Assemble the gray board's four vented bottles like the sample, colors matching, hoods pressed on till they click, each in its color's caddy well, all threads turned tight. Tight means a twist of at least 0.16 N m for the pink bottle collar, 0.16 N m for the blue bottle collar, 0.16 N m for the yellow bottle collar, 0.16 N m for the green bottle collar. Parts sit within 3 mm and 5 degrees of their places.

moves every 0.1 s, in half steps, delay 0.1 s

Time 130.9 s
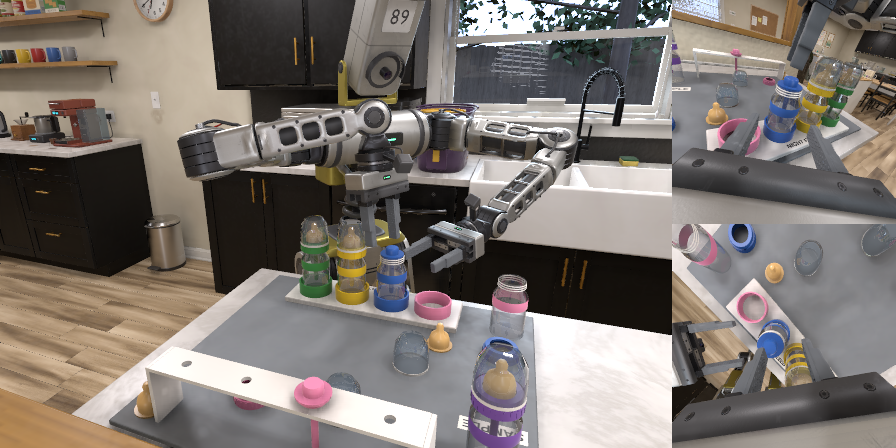C519 R517572434510599489424500434049e440532440 L537589449419517444443500582068e632547520

R408496435498484498500
R408502435498484498500
R408504433496486498500
R408508433496486498500
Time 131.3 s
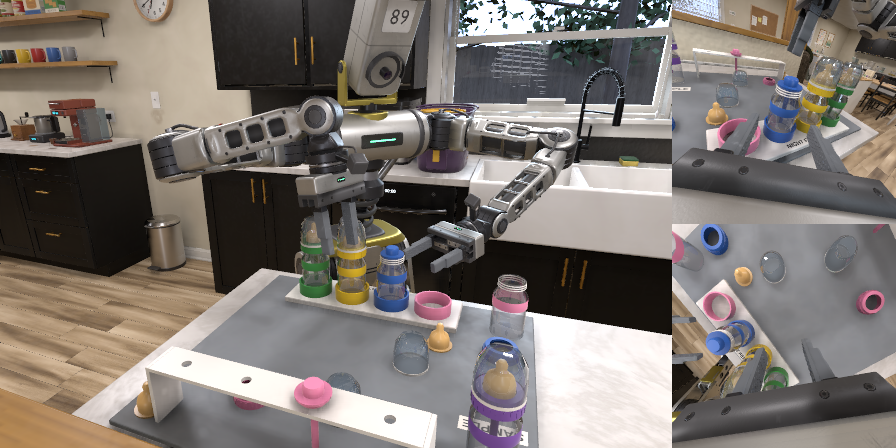C519 R497570420513598489432501427049e424535449 L537589449419517444443500582068e632547520

R408512435496484498500
R410514435498484498500
R410514435498484498500
R410518435496484498500
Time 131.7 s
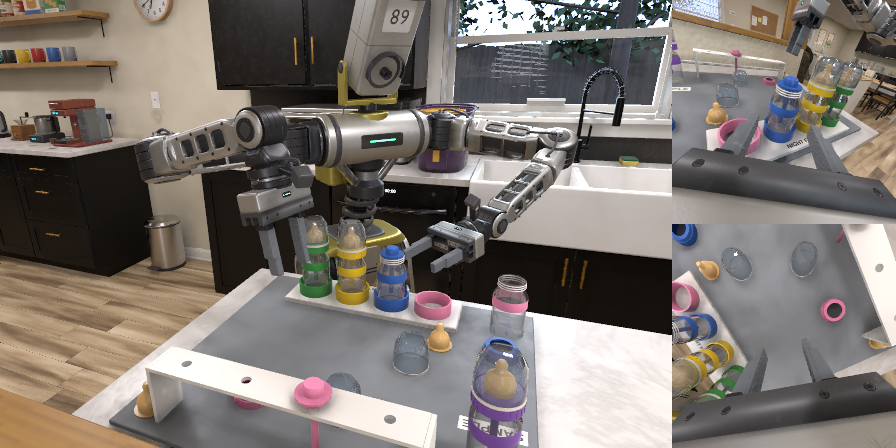C519 R477573406517598488440501420049e415538458 L537589449419517444443500582068e632547520

R410520435496484498500
R410522435498486498500
R410524435498486498500e504496496 Le500502500
R412528435498484498500
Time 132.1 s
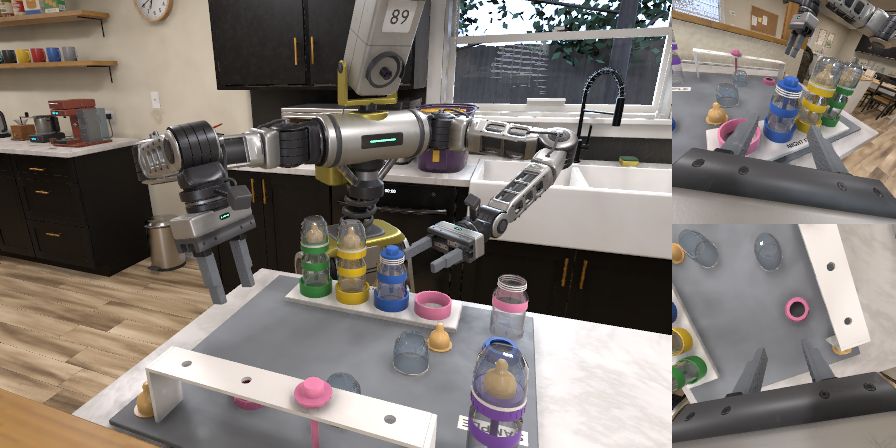C519 R458577392520597489450501414049e413539460 L537589449419517444443500582068e632547520

R414528437496484498500
R418538441498486498500
R424546444498488498500
R450558462498492500500
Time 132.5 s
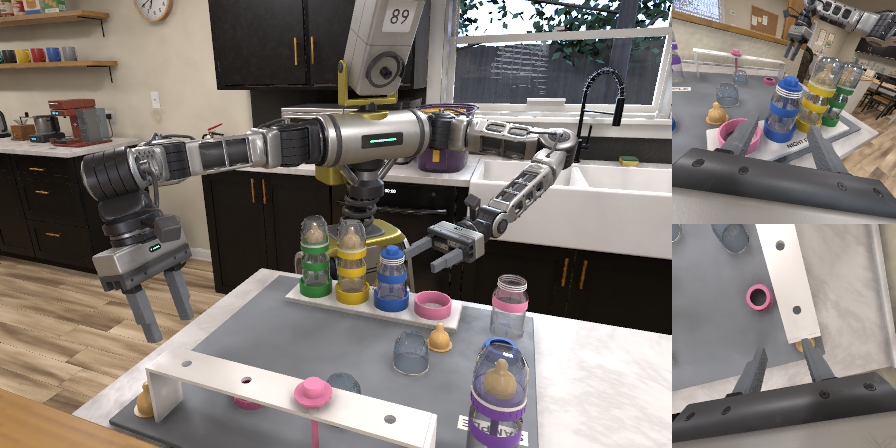C519 R439583379524597490459501409049e417539456 L537589449419517444443500582068e632547520

R480566482
R496546494498498500500
R500518498
hold
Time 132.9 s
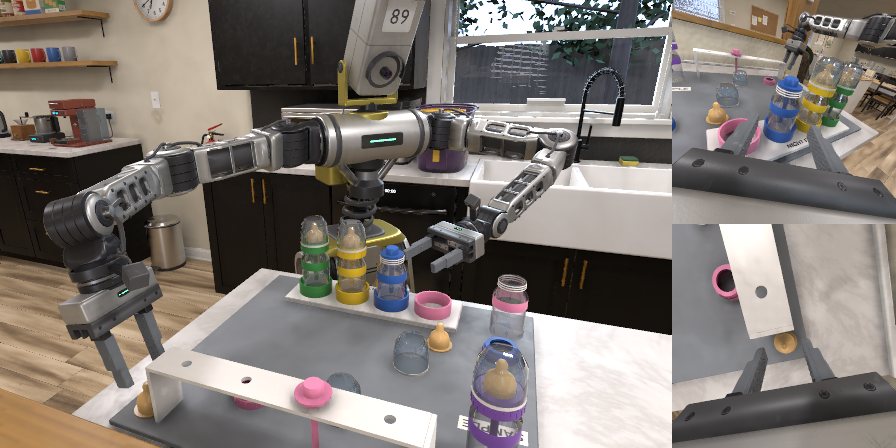C519 R432595374524596491463500407049e421542452 L537589449419517444443500582068e632547520

hold
R500526502500500502500
R502550504
R502558502
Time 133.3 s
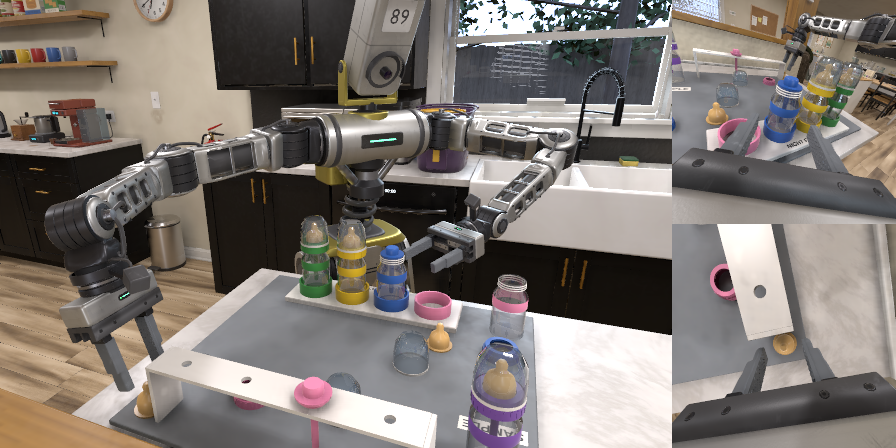C519 R432597374524597490463500407049e421543452 L537589449419517444443500582068e632547520

R500552500
R500532500
hold
hold
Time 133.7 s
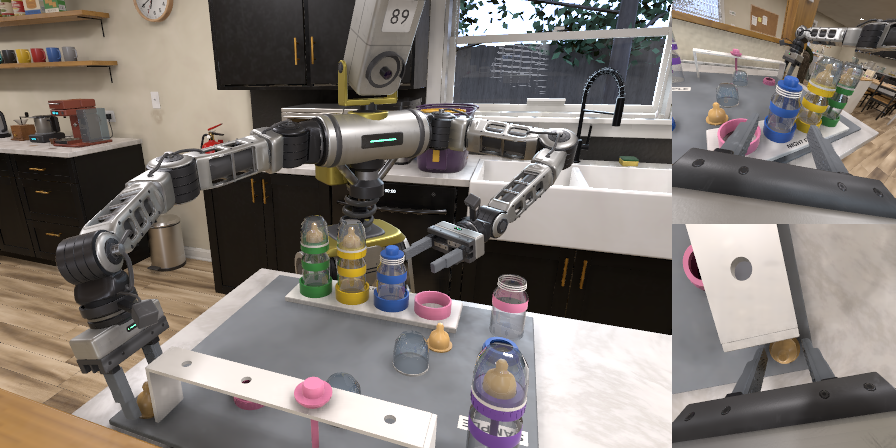C519 R432608375524597490463500407049e421546452 L537589449419517444443500582068e632547520

R500500500502500500479
R500500500
hold
hold
